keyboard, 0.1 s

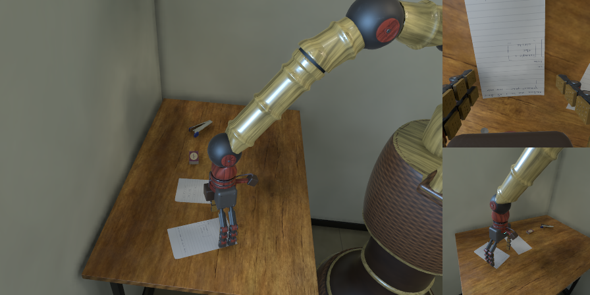R 25 811 658, -1 100 0, -28 0 96, 116. Camera 834, 2 62 78, 100 -3 0

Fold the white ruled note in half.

-
